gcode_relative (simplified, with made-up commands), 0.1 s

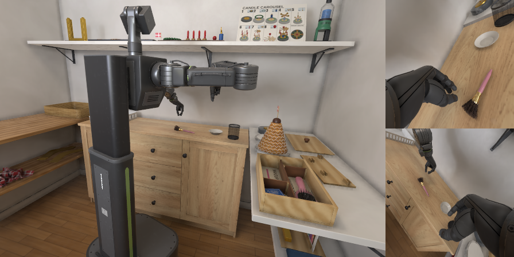R 435 -223 281, -1 1 -100, 83 56 0, 21, tips 12 16 104, 12 62 105, 5 37 62, -8 34 55, -18 33 50. L 578 129 115, -1 0 -100, -97 24 1, 8, tips 12 -29 105, 20 -48 107, 6 -50 106, -8 -34 55, -18 -33 49. Base. Camera -596 -769 422, 80 53 -27, 56 -83 4

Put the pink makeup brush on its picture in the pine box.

T2 G91 G1 X0.6 Y-9.4 Z-10.1 A0.0 B-0.1 C4.9 S32.1
T2 M100 (index) -1.0 -1.2 -0.5
T2 M100 (middle) -0.9 -1.4 0.0
